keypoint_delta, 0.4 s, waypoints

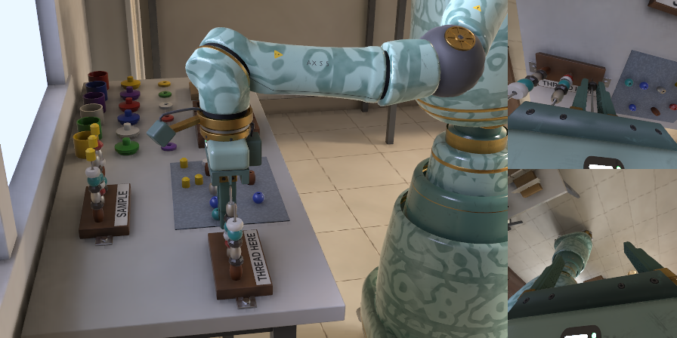R 128 243 1639, 0 100 0, -2 0 100, 110. L -39 464 802, -1 100 0, -14 0 99, 17. Camera 520, 0 44 90, 100 1 0

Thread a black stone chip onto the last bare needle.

R500500500 L500499500497501515501501485
